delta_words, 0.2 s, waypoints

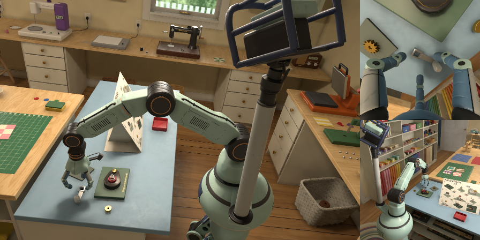R -310 897 809, 1 100 0, 1 0 -100, 64, tips 0 -41 147, 34 20 146, -35 20 146. Base. Camera 958, 7 55 83, 99 -12 0

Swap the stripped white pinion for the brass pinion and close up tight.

R right 1 up 15 cw 1 open 34t500484500i515508500m485508500 B500500500
